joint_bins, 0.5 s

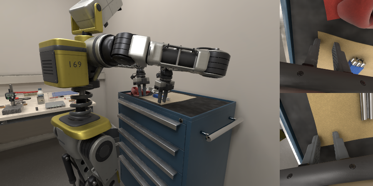R joints 70 61 -78 123 -99 81 -11, 372 -199 414, 5 17 -98, 95 -31 0, 26. L joints 85 17 -94 89 -89 77 -36, 433 -13 414, -5 -16 -99, 95 -31 0, 25. Torso joints 484. Base. Camera -308 -557 614, 78 60 -20, 61 -79 0

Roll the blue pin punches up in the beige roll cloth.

126 128 127 128 126 126 127 60 126 127 127 127 127 127 128 59 128 128 128 128
